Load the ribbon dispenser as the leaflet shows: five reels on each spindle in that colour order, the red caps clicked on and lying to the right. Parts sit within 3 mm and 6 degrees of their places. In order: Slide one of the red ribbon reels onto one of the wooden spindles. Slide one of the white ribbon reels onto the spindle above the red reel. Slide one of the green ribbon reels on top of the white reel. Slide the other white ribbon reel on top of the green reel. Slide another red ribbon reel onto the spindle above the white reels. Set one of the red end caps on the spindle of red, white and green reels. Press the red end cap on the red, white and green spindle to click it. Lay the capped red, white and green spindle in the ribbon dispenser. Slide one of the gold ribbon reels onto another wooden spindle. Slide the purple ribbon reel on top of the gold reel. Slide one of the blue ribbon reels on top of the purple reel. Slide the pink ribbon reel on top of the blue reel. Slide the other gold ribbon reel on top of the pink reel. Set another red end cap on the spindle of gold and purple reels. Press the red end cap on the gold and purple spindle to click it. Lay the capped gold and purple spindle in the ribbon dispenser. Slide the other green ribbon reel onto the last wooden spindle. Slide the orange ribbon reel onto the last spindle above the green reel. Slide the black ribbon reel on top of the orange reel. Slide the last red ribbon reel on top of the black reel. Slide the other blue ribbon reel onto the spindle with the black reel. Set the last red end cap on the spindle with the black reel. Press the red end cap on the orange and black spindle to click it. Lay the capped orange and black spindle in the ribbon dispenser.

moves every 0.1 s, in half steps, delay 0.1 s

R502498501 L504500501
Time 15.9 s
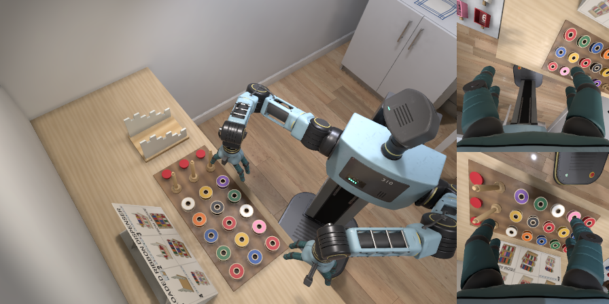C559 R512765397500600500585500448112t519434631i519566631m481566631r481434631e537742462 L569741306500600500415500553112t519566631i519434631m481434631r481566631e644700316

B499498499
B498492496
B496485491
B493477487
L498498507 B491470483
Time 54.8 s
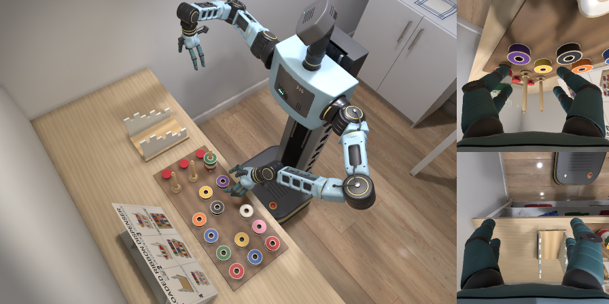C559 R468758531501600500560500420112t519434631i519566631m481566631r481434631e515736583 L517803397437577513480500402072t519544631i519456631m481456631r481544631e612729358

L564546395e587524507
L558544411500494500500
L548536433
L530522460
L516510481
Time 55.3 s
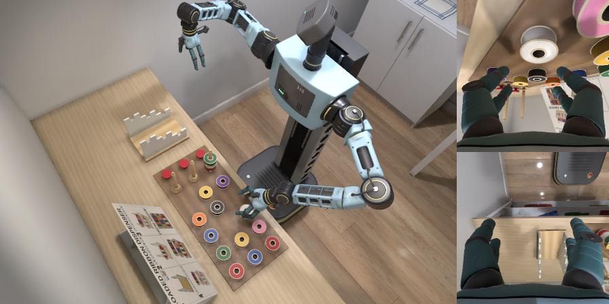C559 R468758531500600500560500420112t519434631i519566631m481566631r481434631e515735583 L528812378436577510486500401072t519544631i519456631m481456631r481544631e628732359

hold
hold
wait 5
L501500502
hold
hold
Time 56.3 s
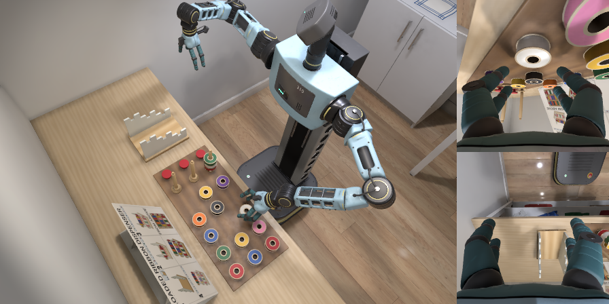C559 R468758531500600500560500420112t519434631i519566631m481566631r481434631e515735583 L529813377436577509486500401072t519544631i519456631m481456631r481544631e630733360

hold
L501516502
L501532502
L501542502
L500538500
L502526499
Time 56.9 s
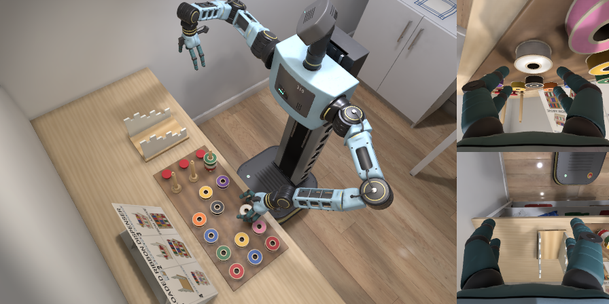C559 R468758531500600500560500420112t519434631i519566631m481566631r481434631e515735583 L529817377436577509486500401072t519544631i519456631m481456631r481544631e628734359

hold
L502504501
hold
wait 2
Lt500489500i500511500m500511500r500488500
Lt500488500
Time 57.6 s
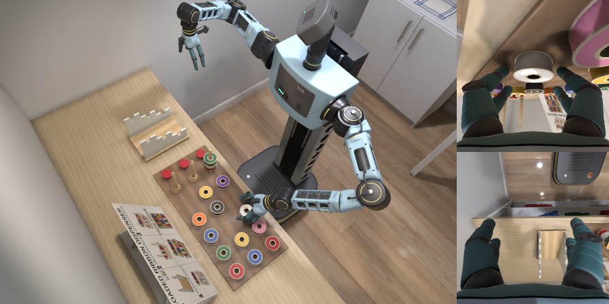C559 R468758531500600500560500420112t519434631i519566631m481566631r481434631e515735583 L529820377436577509486500401072t519544631i519456631m481456631r481544631e627736359

Lt500489500i500511500m500511500r500488500
Lt500499500i500502500m500502500r500498500
Lt500494499i500510499m500509499r500491499
Lt500485497i500523495m500521495r500479495
Lt500477493i500534489m500532489r500468489
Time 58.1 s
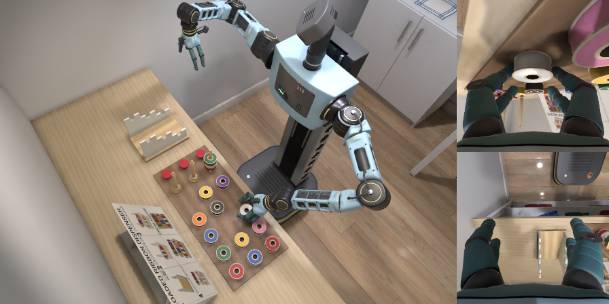C559 R468758531500600500560500420112t519434631i519566631m481566631r481434631e515735583 L529820377436577509486500401053t519534631i519465631m481467631r481532631e627736359

Lt500478494m500526490r500474490
L501484504t500475493i500536487m500519492r500482492
L496458509500504500500t500480495i500531491m500502500r500498500
L484428523500506500500t500485498i500524495m500494504r500506504e501470498
L468406542500510500500t500488499i500519496m500490505r500510505e488462495
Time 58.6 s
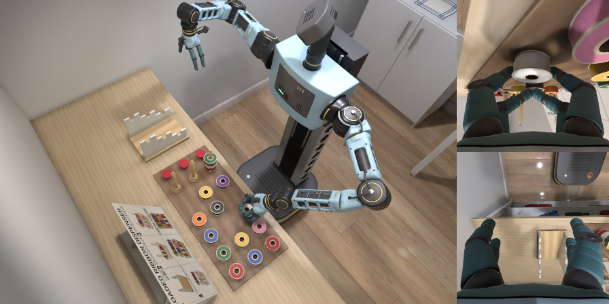C559 R468758531500600500560500420112t519434631i519566631m481566631r481434631e515735583 L529818378437577509486500401048t519531630i519466631m481494624r481506624e627735359

L453398563500512500500t500491499i500516497m500488504r500512504e471464494
L443400578500514500500t500492499i500513498m500488503r500512503e448462494
L442412583500514500500t500493499i500511498m500490502r500510502
L446428575500514500500t500492499i500513498m500496501r500504501
L456444564t500488498i500519496m500503499r500496499
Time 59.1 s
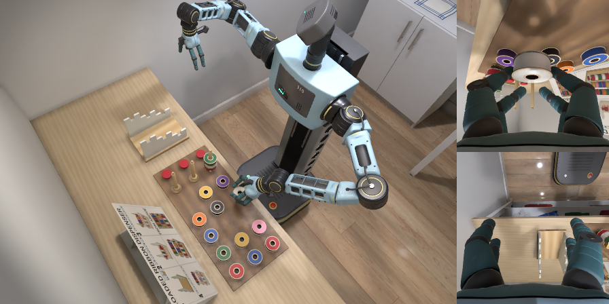C559 R468758531500600500560500420112t519434631i519566631m481566631r481434631e515735583 L519799390438577514478500402050t519532631i519465631m481480629r481520629e621728358

L463456554501508502500t500484496i500527493m500512496r500488496
L461456554501508502500t500481496i500530492m500515495r500485495
L452448567501510502500t500482496i500528493m500511497r500490497e432472509
L440440581501512502500t500485497i500525494m500502500r500498500e415464515
L431436594500512500500t500488498i500520496m500494503r500506503e397462527
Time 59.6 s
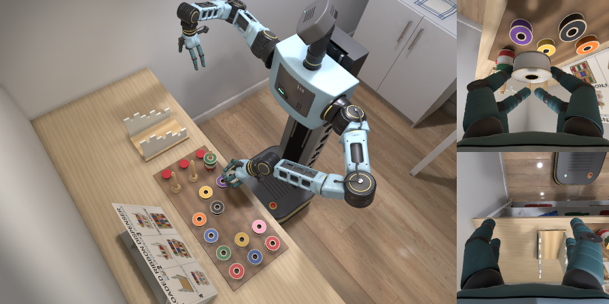C559 R468758531500600500560500420112t519434631i519566631m481566631r481434631e515735583 L510788402439577518472500404049t519531631i519466631m481491626r481509625e609724359

L427438601500512500500t500491499i500516498m500489504r500511504e393466534
L425442604t500493499i500513498m500488503r500512503e391470543
L433452595501506502500t500494499i500511498m500490502r500510502e404478543
L445464580501504502500m500493501e422484540
L462478556t500491499i500516498m500501500r500499500
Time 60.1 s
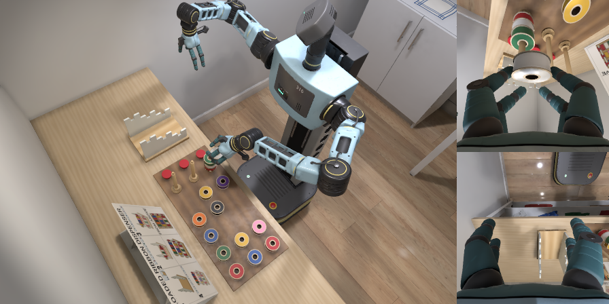C559 R468758532500600500560500420112t519434631i519566631m481566631r481434631e515736583 L495777423441577522465500406050t519532631i519465631m481480629r481520629e588717366

L481488530501502502500t500486498i500523496m500509498r500491498
L493494512t500481495i500531491m500517494r500483494
Li500530492m500514495r500486495
Lt500484496i500525494m500505498r500495498
Lt500488498i500520496m500494502r500506502
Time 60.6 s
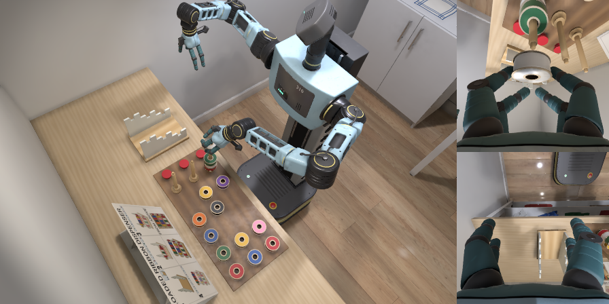C559 R468758531500600500560500420112t519434631i519566631m481566631r481434631e515736583 L490774430440577523463500407049t519531631i519466631m481490626r481509626e581716370

Lt500491499i500516497m500489504r500511504
Lt500493499i500513498m500488504r500512504
Lt500494499i500511498m500489503r500511503
Lt500493499i500512498m500494501r500506502
Lt500490498i500517497m500501500r500499500
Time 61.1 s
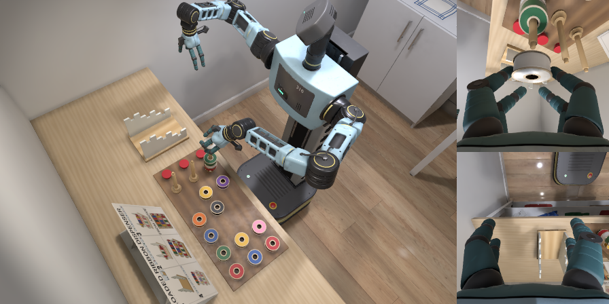C559 R468758531501600500560500420112t519434631i519566631m481566631r481434631e515736583 L489774430440577523463500407050t519532631i519465631m481480629r481519629e581716370

Lt500486497i500523495m500509497r500491497
Lt500482496i500528493m500514495r500486495
Lt500483496m500511496r500489496
Lt500485497i500524494m500504499r500496499
L506498498t500488498i500520496m500496502r500504502
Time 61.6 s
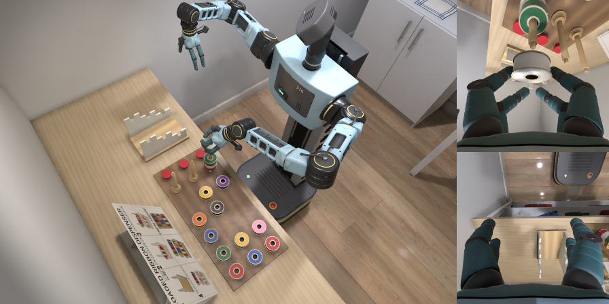C559 R468758531501600500560500420112t519434631i519566631m481566631r481434631e515736583 L489774430440577523463500407049t519531631i519466631m481488626r481511626e581716370

Lt500491498i500516497m500491503r500509503
Lt500493499i500513498m500489503r500511503
Lt500494500i500511499m500490503r500510503
Lt500492499i500513498m500495501r500505501
L502500499t500488498i500519496m500503499r500497499
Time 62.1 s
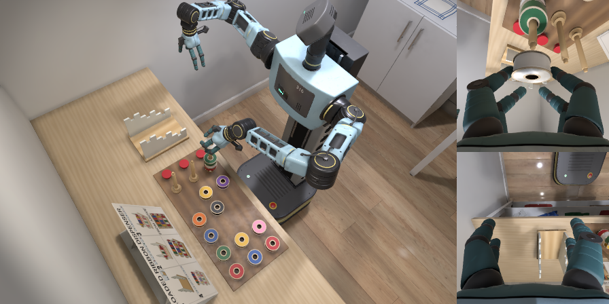C559 R468758531500600500560500420112t519434631i519566631m481566631r481434631e515736583 L490774430440577523463500407050t519532631i519465631m481481629r481518629e581716370

L502502499t500484496i500526494m500512496r500488496
L502516499499500498500t500483496m500512496r500488496
L501532498t500484497i500525494m500508498r500492498
L501542498499500498500t500487497i500522495m500500501r500500501
L502544499t500490498i500518496m500494502r500506502
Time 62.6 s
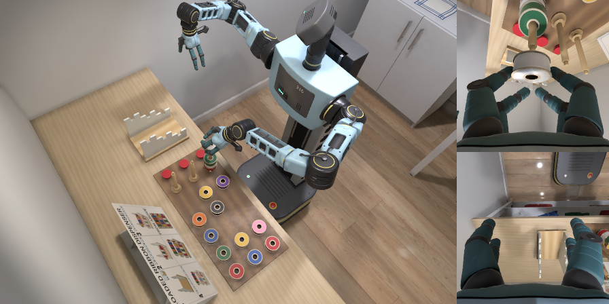C559 R468758531500600500560500420112t519434631i519566631m481566631r481434631e515736583 L490776430441577523463500407049t519531631i519465631m481489626r481511626e580717370

L502544499t500492499i500515498m500490503r500510503
L502544499t500494499i500512498m500490502r500510502
L504554499i500511499m500492502r500508502e490524503
L504564499t500491499i500515498m500499501r500501501e490528503
L504566499t500487498i500521496m500506499r500494499
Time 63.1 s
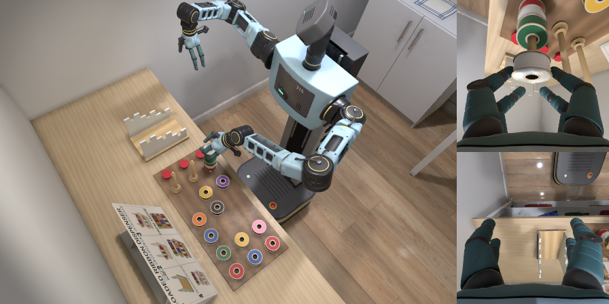C559 R468758531500600500560500420112t519434631i519566631m481566631r481434631e515736583 L489786430441578523463500407050t519532631i519465631m481479629r481520629e579722370

L504556501t500482496i500529492m500514495r500486495
L504538501t500483496i500528492
Lt500485497i500524494m500505498r500495498
Lt500489498i500519496m500495502r500505502
Lt500491499i500515498m500490504r500510504
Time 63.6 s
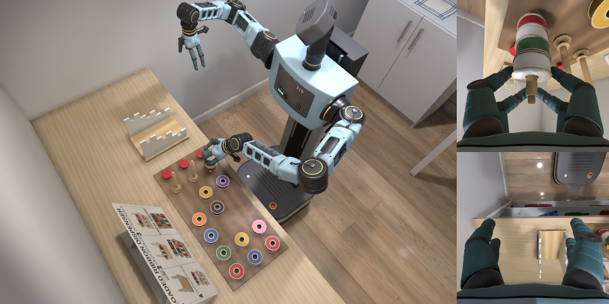C559 R468758531500600500560500420112t519434631i519566631m481566631r481434631e515736583 L489796430441578523463500407049t519531631i519466631m481490626r481509626e577727370

Lt500493499i500512498m500489503r500511503
Lt500494499i500511498m500490502r500510502
Lt500497499i500506499m500498500r500502500
L502498499t500499500i500501500m500506499r500494499
Lt500502500i500498500m500505499r500495499
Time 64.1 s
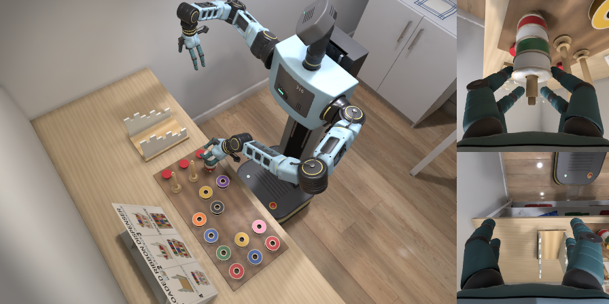C559 R468758531501600500560500420112t519434631i519566631m481566631r481434631e515736583 L490796430441578523463500407051t519532631i519465631m481478629r481521629e577728370

Lt500504500i500496500m500501499r500499499
Lt500510500i500490500m500485501r500515501
Lt500515499i500485499m500476502r500524502
Lt500508500i500491500m500477502r500523502
Li500499500r500516501
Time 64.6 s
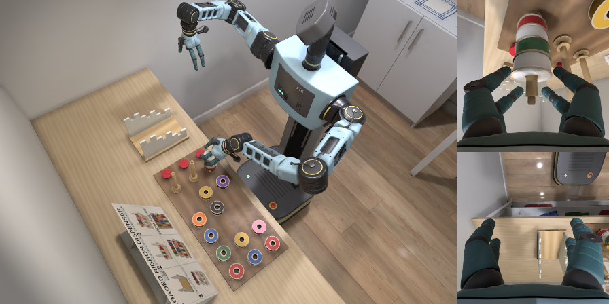C559 R468758531501600500560500420112t519434631i519566631m481566631r481434631e515736583 L489796430441578523463500407069t519542631i519456631m481472630r481527630e577728371

Lm500492500
Lt500499500i500504500m500496500r500504500
hold
Lr500502500
L515492494500498500500
L537482483500496500500
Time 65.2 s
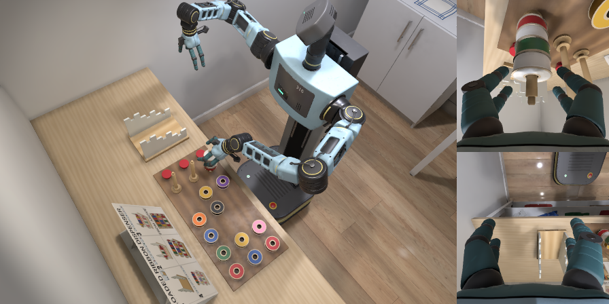C559 R468758531501600500560500420112t519434631i519566631m481566631r481434631e515736583 L489796430441578523463500407073t519544631i519455631m481457631r481543631e577728371

L565470465500492500500e557480467
L589464446500490500500e591476454
L600466426500488500500e611476452
L602474411500488500500e629484456
L597482400500484500500e637490464
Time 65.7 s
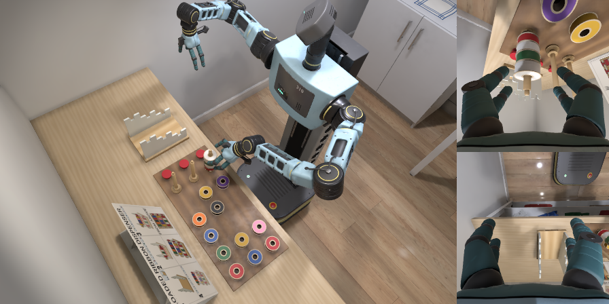C559 R468758531501600500560500420112t519434631i519566631m481566631r481434631e515736583 L500792423440577520468500405072t519544631i519456631m481456631r481544631e590724364

L590490392500480500500e639498476
L582498392500478500500e630506489
L570502400500482500500e617506496
L555506416500486500500
L541506432500488500500
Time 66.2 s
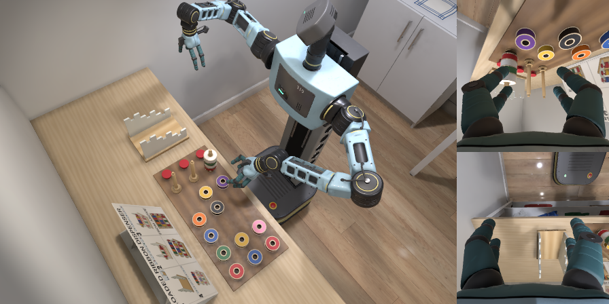C559 R468758531501600500560500420112t519434631i519566631m481566631r481434631e515736583 L519789400437577512481500402072t519544631i519456631m481456631r481544631e618724358

L540510435499488498500
L545512423499486498500
L555518406500484500500
L564526393500480500500
L568534388500480500500
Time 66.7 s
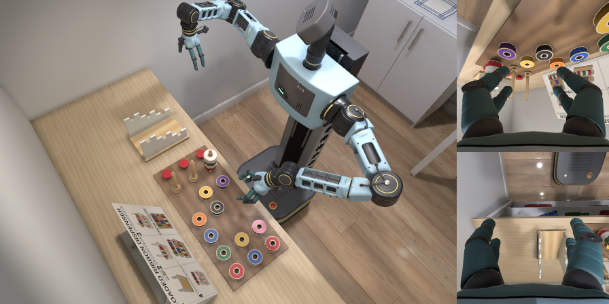C559 R468758531501600500560500420112t519434631i519566631m481566631r481434631e515735583 L528791384436577507490500401072t519544631i519456631m481456631r481544631e634727360

L572540386500484500500
L573548388498490501500
L573554390498492501500
L572562395
L570564400500494500500
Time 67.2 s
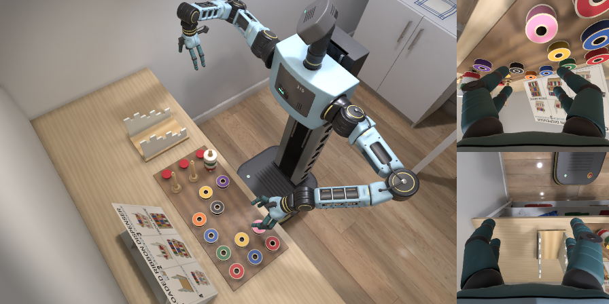C559 R468758531500600500560500420112t519434631i519566631m481566631r481434631e515735583 L542800361436577500500500400072t519544631i519456631m481456631r481544631e649731366

L563562412
L551552430498496501500
L537538452
L522520475498498499500
hold
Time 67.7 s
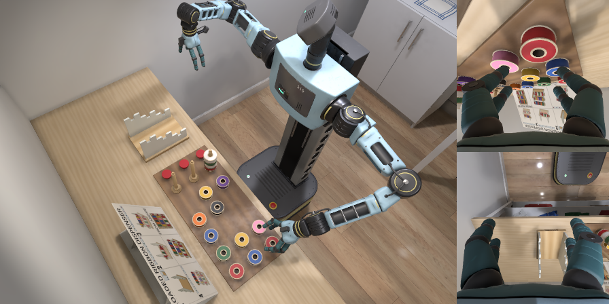C559 R468758531500600500560500420112t519434631i519566631m481566631r481434631e515735583 L553812344435576499502500400072t519544631i519456631m481456631r481544631e652732368

hold
hold
hold
hold
hold
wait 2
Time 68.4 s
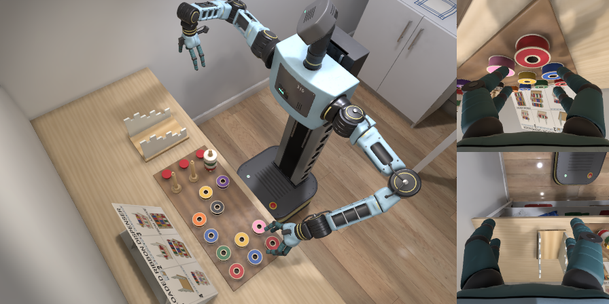C559 R468758531500600500560500420112t519434631i519566631m481566631r481434631e515735583 L555813343436577498503500400072t519544631i519456631m481456631r481544631e652732368

L499500502
L499500504
hold
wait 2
L502516501
L502532501
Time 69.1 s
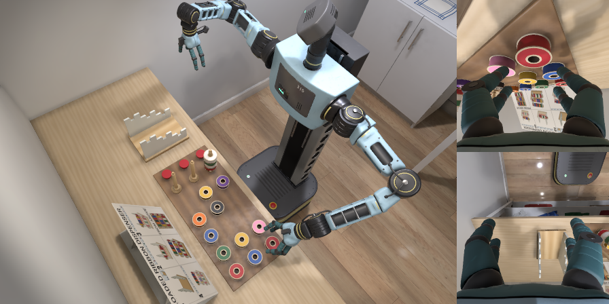C559 R468758531500600500560500420112t519434631i519566631m481566631r481434631e515735583 L554813343436577498503500400072t519544631i519456631m481456631r481544631e651732368

L500542500
L500540500
L502526499
hold
hold
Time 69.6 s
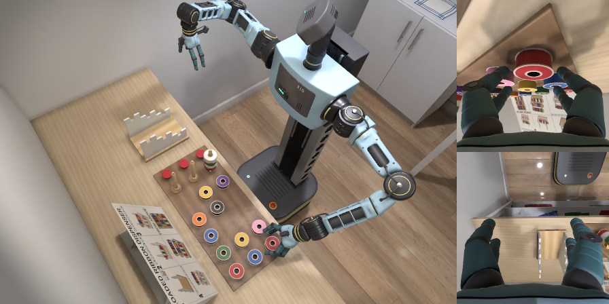C559 R468758531500600500560500420112t519434631i519566631m481566631r481434631e515735583 L554820343436577498503500400072t519544631i519456631m481456631r481544631e648733366

hold
hold
Lt500494500i500506500m500507500r500493500
Lt500488500i500512500m500513500r500487500
Lt500488500i500512500
Lt500489500i500512500m500511500r500489500
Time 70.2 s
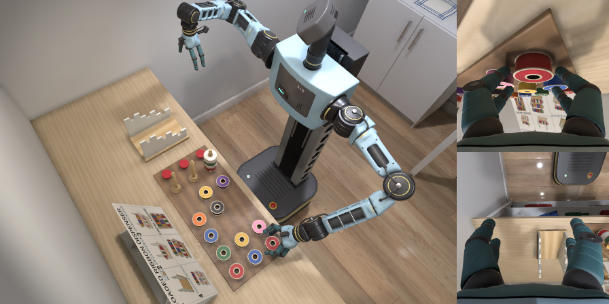C559 R468758531500600500560500420112t519434631i519566631m481566631r481434631e515735583 L554820343436577498503500400063t519539631i519460631m481461631r481539631e648733366

Lt500497500i500505500m500504500r500496500
Lt500490498i500517497m500514497r500486497
Lt500482495i500530491m500525492r500475492
Lt500479494i500535489m500528490r500472490
L499494504t500477494i500537488m500523491r500476491
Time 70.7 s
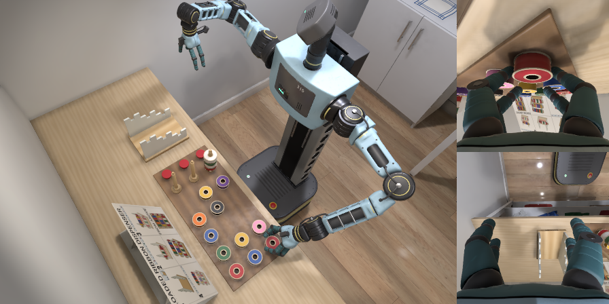C559 R468758531500600500560500420112t519434631i519566631m481566631r481434631e515735583 L554820343436577498503500400051t519532631i519465631m481479629r481522629e648733366

L494474510500504500500i500535489m500511496r500489496
L486448523500508500500t500482496i500529492m500499502r500501502
L467428546500512500500t500486498i500523495m500493504r500507504
L449420570500512500500t500490499i500518497m500490504r500511504
L435424589500514500500t500492499i500514498m500488504r500512504
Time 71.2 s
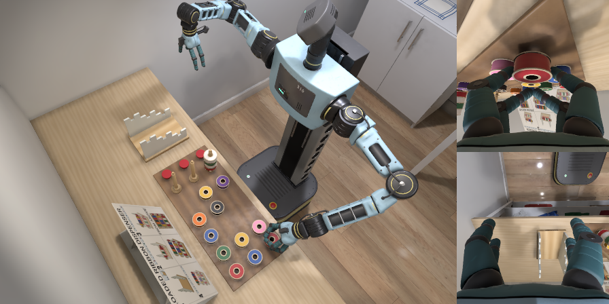C559 R468758531500600500560500420112t519434631i519566631m481566631r481434631e515735583 L552814346436577500500500400049t519532630i519466631m481492625r481508625e650732367

L425430598501514502500t500493499i500512498m500489503r500511503
L423436603501516502500t500492499i500513498m500493502
L422442607501518502500t500489499i500518497m500501500r500499500
L422448609500518500500t500485497i500525494m500509497r500490497
L425452604500516500500t500482496i500529493m500514495r500486495
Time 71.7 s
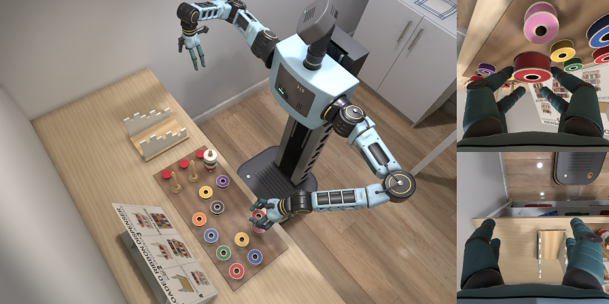C559 R468758531500600500560500420112t519434631i519566631m481566631r481434631e515735583 L537800366436577507489500401051t519532631i519465631m481480630r481520629e644731364

Re501500502 L436460591501512502500t500483496i500527493m500510496r500490496e427484477
Re498506499 L448468575501508502500t500486497i500524494m500502499r500498499
L454472565501508502500t500489498i500520496m500494502r500506502
L454472565501508502500t500491499i500516498m500490504r500510504
L443468578500510500500t500493499i500514498m500489503r500511503
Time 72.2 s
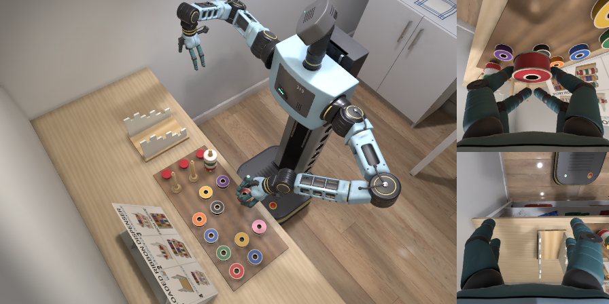C559 R468758531500600500560500420112t519434631i519566631m481566631r481434631e515736583 L524792384437577512481499402050t519532631i519465631m481490626r481510626e630728360

L433462594502512499500i500513498m500492502r500508502
L423458604502514499500t500491498i500516497m500498500r500502500e384476501
L420456609501516502500t500488498i500521496m500505499r500495499e382474508
L421456611501516502500t500483496i500528493m500512496r500488496e377472520
L421454611501514502500t500482496i500529492m500513496r500487496e379474528
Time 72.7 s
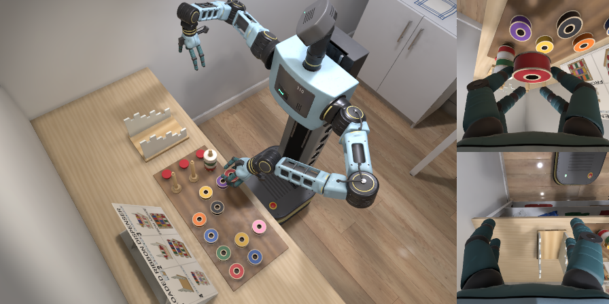C559 R468758531500600500560500420112t519434631i519566631m481566631r481434631e514736582 L510785403439577517473500404051t519532631i519465631m481481629r481519629e610724359

L422456609501512502500t500484496i500527493m500508497r500493497e382476537
L425456604501508502500t500486498i500523495m500499501r500501501
L437464588501506502500t500489499i500519497m500492503r500508503
L452470567501506502500t500492500i500515498m500489504r500511504
L474482540t500493499i500513498m500489503r500511503
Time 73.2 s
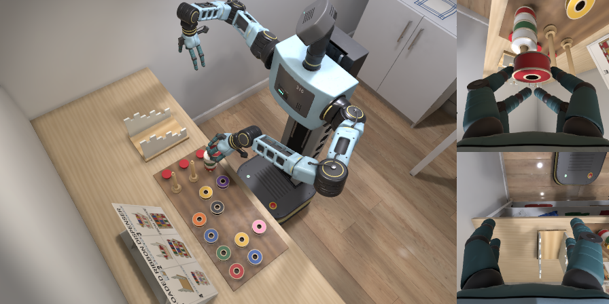C559 R468758532500600500560500420112t519434631i519566631m481566631r481434631e514736582 L494776425440577522465500406050t519532631i519465631m481489627r481511627e586719366

Lt500494499i500511498m500492502r500508502
Lt500492499i500513498m500496501r500504501
L502498499t500489498i500518497m500503499r500497499
Lt500485496i500525494m500511496r500489496
Lt500483496i500528493m500514495r500486495
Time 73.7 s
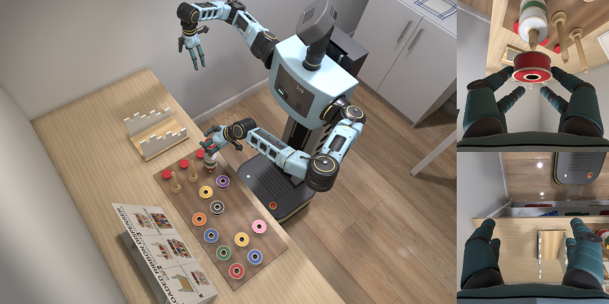C559 R468758531500600500560500420112t519434631i519566631m481566631r481434631e514736582 L490774430440577523464500407051t519532631i519465631m481479630r481521630e581719369

Li500527493m500510496r500490496
Lt500486498i500524495m500502500r500498500
Lt500489498i500520496m500494502r500506502
Lt500492499i500516497m500490504r500510504
Lt500493499i500513498m500489503r500511503
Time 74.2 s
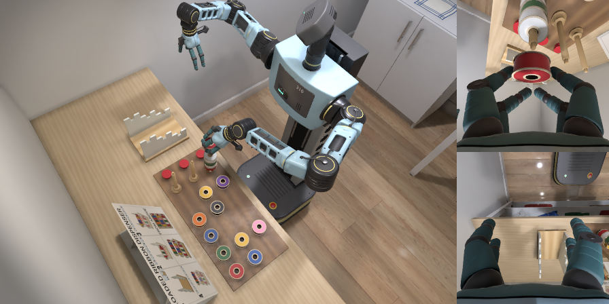C559 R468758531501600500560500420112t519434631i519566631m481566631r481434631e514736582 L490774430440577523464500407050t519531631i519465631m481491626r481510626e581719369

Lt500494499i500512498m500491502r500509502
Lt500492499i500515498m500497501r500502501
Lt500489498i500521496m500504499r500495499
L503498497t500484497i500528493m500513496r500487496
Lt500482496i500529492m500514495r500487495
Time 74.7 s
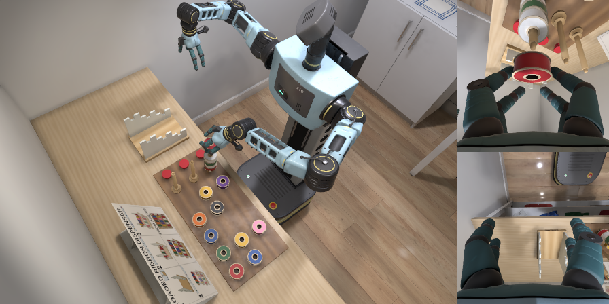C559 R468758531501600500560500420112t519434631i519566631m481566631r481434631e514736582 L490774430440577523464500407051t519532631i519465631m481480629r481520629e581719369

Lt500484496i500526493m500508497r500492497
Lt500486498i500522495m500499501r500501501
Lt500490498i500518496m500492503r500508503
Lt500492499i500514498m500489504r500511504
Lt500493499i500512498m500489503r500511503
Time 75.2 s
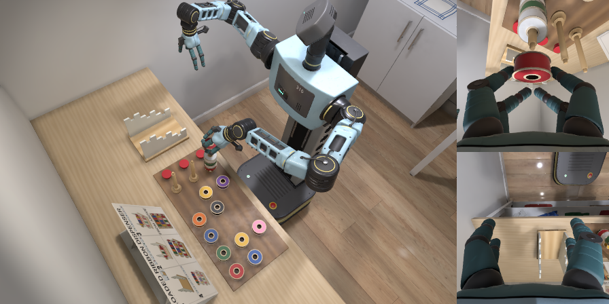C559 R468758531501600500560500420112t519434631i519566631m481566631r481434631e514736582 L490774430440577523464500407050t519532631i519466631m481489627r481511627e581719369

L504508499t500494499i500511498m500491502r500509502
L504526499499500498500t500491499i500515497m500499500r500502500
L504540501t500487498i500521496m500506498r500494498
L504546501t500482496i500528493m500515495r500485495
L504546501i500529492m500514495r500486495e492516502
